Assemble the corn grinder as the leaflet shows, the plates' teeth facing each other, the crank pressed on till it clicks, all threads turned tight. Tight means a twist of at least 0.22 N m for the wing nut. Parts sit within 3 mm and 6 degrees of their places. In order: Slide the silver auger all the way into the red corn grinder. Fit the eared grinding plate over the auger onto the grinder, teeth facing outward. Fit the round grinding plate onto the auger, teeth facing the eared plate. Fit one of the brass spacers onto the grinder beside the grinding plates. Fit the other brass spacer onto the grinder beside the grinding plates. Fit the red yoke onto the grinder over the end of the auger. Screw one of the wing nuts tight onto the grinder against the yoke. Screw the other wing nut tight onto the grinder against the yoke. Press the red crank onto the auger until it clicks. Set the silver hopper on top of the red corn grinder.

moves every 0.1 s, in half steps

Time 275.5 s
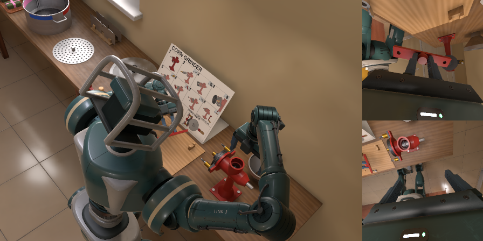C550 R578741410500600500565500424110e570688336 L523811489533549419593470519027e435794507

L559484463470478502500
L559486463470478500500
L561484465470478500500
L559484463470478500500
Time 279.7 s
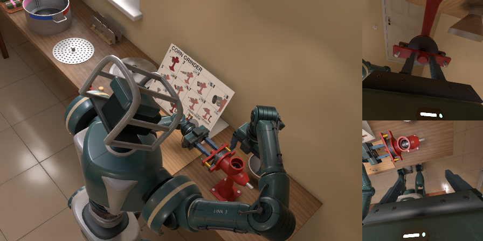C550 R578741410500600500565500424110e570688336 L565802460567499426574501567038e455811483

L475504522507502503495
L450508544513502508500
L442514545522504515500
L448516534527504518500
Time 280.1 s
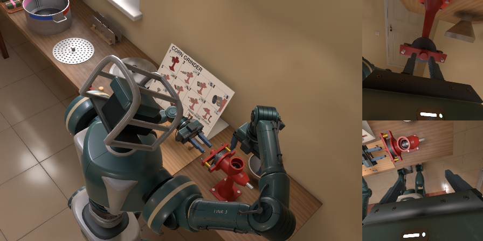C550 R578741410500600500565500424110e570688336 L557804467566510425575499566033e448808490

L452516527529504520500
L451514525530506522500
L449514526530506522500
L449514526529504520500
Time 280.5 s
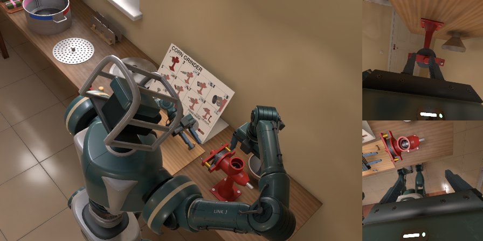C550 R578741410500600500565500424110e570688336 L546807472560536429577497563033e440801500

L447514524529506520500
L447514522530506522500
L447514522530504522500
L445514522529504520500
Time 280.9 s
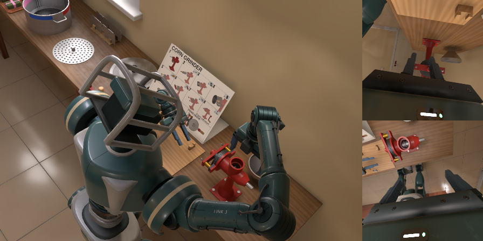C550 R578741410500600500565500424110e570688336 L535810477550560438580495560033e434793507

L445514522529506520500
L447514522529506520500
L446514520530506522500
L444516520530506522500
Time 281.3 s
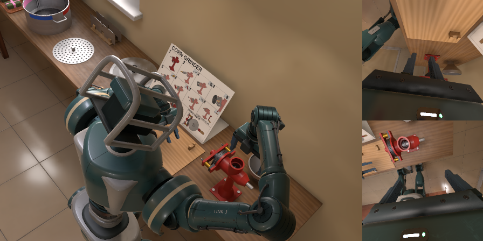C550 R578741410500600500565500424110e570688336 L523813482537579452583495555033e429786512

L444518520530504522500
L446522518529504520500
L448524518529506520500
L448526520530506522500
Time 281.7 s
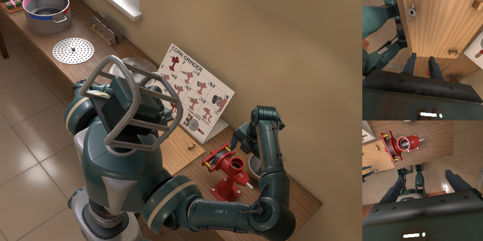C550 R578741410500600500565500424110e570688336 L511818486523593470586496552033e426782514

L448528520530506522500
L450530520529504520500
L455532521529504520500
L458534518527504520500
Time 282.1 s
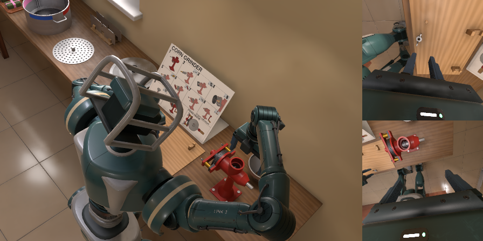C550 R578741410500600500565500424110e570688336 L501825490507599491588498548033e425780515

L472530512518504515500
L485524506509502509500
L494514503
L498506500502500500500
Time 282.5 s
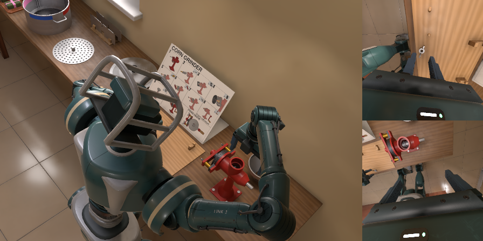C550 R578741410500600500565500424110e570688336 L497830492499600500588500547033e425782514

hold
hold
hold
L500510500500514500500
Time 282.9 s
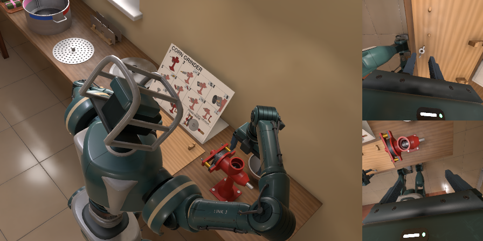C550 R578741410500600500565500424110e570688336 L496830492500600501588500547033e425782514

L498520500500526500500
L498526498500530500500
L498528498498528500500
L498536498498520500500
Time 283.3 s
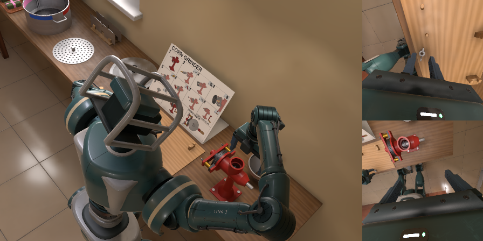C550 R578741410500600500565500424110e570688336 L496835492500600500596500528033e424782514

L498542500500512500500e499504496
L500532500e500502498
L500516500
hold
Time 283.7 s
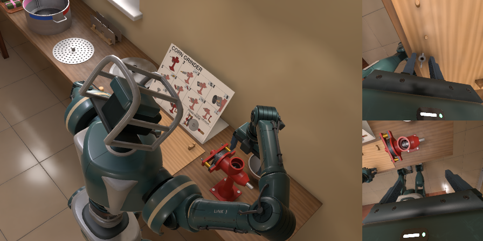C550 R578741410500600500565500424110e570688336 L496842492500600500597500523033e424783513

hold
L500500500500500500467
hold
hold
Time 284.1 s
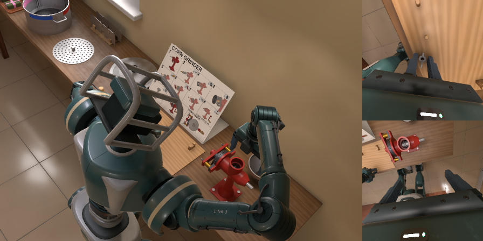C550 R578741410500600500565500424110e570688336 L496842492500600500597500523021e424783513

hold
hold
hold
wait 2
L514468498493500495500
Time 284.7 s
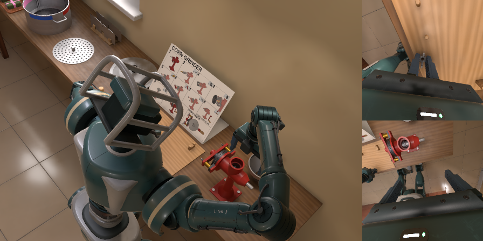C550 R578741410500600500565500424110e570688336 L496841492500600500597500523017e424783513

L530438496484498488500
L543436492477498481500
L551452490470496478500
L557460491468496476500
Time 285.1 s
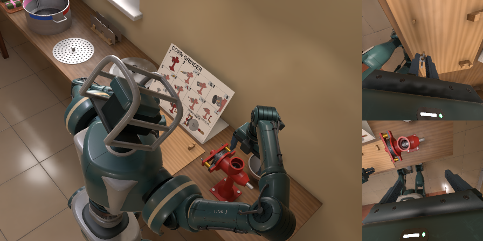C550 R578741410500600500565500424110e570688336 L506829490514597482596491526017e424780515

L561462491468496476500
L563464491470496476500
L564466493470496476500
L564470493470496476500
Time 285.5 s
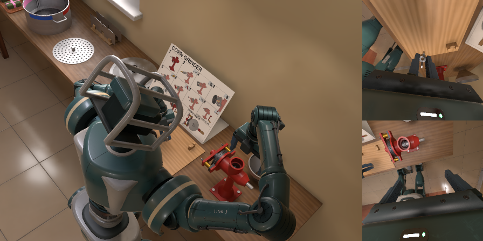C550 R578741410500600500565500424110e570688336 L520821488531587461593480531017e427782515

L566472492468496476500
L565474490468496476500
L567474490470496476500
L567476490470496476500
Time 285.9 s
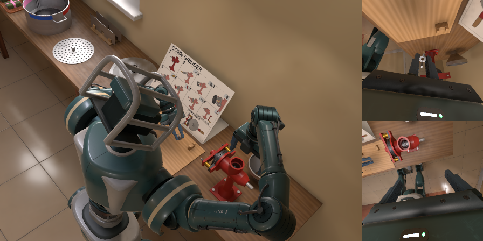C550 R578741410500600500565500424110e570688336 L534815486547568444588472539017e433787512

L567478490470496476500
L567478488470496476500
L567476488470496476500
L565478486470496476500
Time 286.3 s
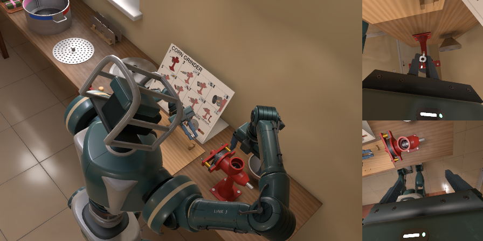C550 R578741410500600500565500424110e570688336 L548810484558544432581467548017e442794507

L564478484468496476500
L564478480468496476500
L564476480470494476500
L564476478470494476500
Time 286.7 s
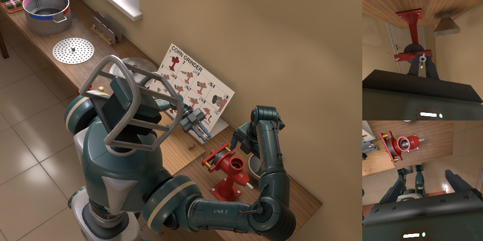C550 R578741410500600500565500424110e570688336 L562805480566516427574466559017e453801499

L559478477472496478500
L547484475480498485500
L533490479489498492500
L518496487
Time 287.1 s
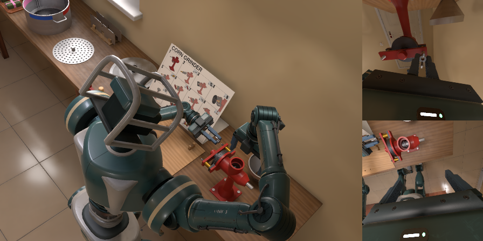C550 R578741410500600500565500424110e570688336 L571802475568500426569467564017e462805492

L505500495
hold
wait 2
L505500493
L512498486
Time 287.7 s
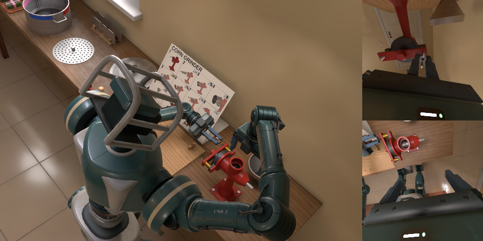C550 R578741410500600500565500424110e570688336 L572802475568500427569467564017e463805491

L516498484
L516500484
hold
L504500497
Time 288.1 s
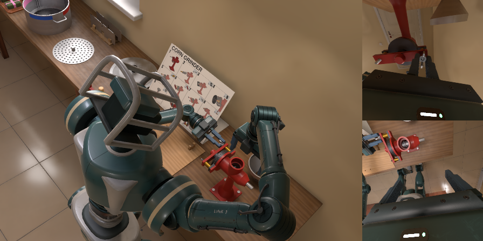C550 R578741410500600500565500424110e570688336 L575802471568500426569467564017e466805490

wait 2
L504500497
L507500495
hold
L507500495505500493500
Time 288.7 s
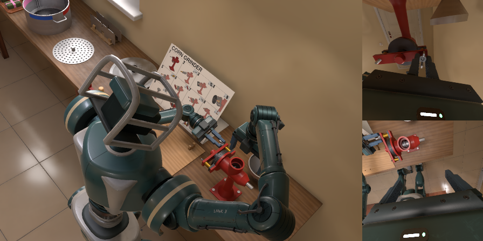C550 R577741411500600500565500424110e570688336 L575802471568500426569466564017e466805490

L507500495531500465500
L507500495554500439500
L507500495542500453500
hold
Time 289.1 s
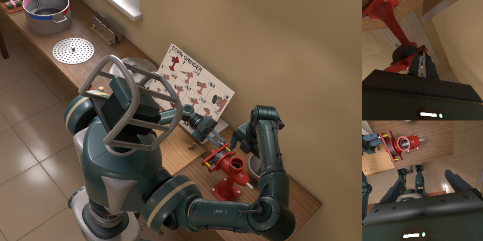C550 R578741410500600500565500424110e570688336 L575802471567500426554432550017e466806488

hold
hold
L502500500
L499500504
L497500505
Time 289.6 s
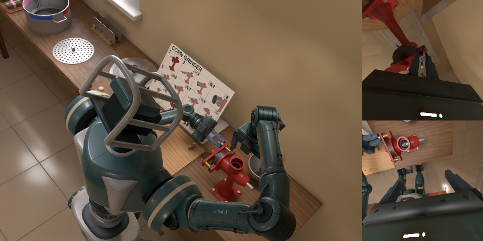C550 R578741410500600500565500424110e570688336 L575802471567500426554432549017e466806488

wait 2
L500500502500500500528
L502500500
hold
L504500501
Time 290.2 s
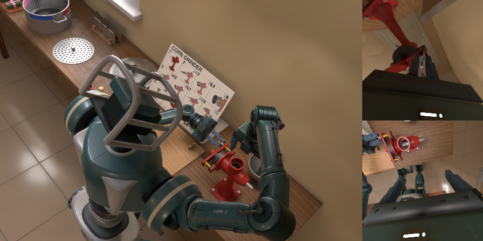C550 R578741410500600500565500424110e570688336 L575802471567500426554432549017e466806488

L514504512
L526508522
L528506522498500500500
L523500519
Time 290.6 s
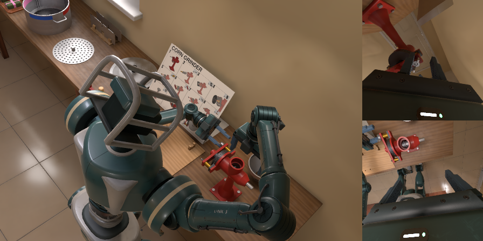C550 R578741410500600500565500424110e570688336 L579803475567499426554432550045e471804488

L521488519498500502500
L521478521
L516472516498498502500e513484516
L505472505e498492514
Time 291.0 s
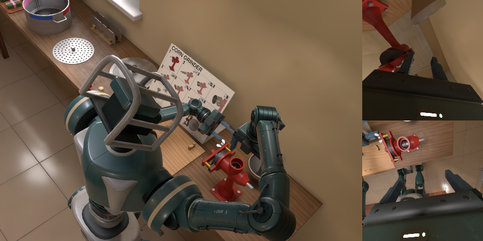C550 R578741410500600500565500424110e570688336 L583798479568499426555434551045e476800491

L488464488498500502500
L474456476
L472468476496500501500
L477488479496500503500
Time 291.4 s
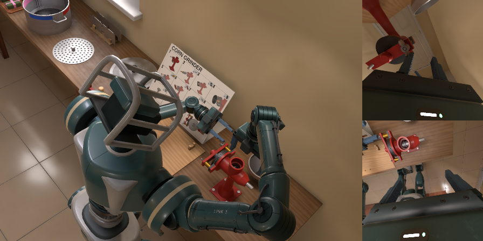C550 R578741410500600500565500424110e570688336 L578791474568499427555435552044e471801492

L479514481
L476524477498502502500
L484530484
L495532495498502502500
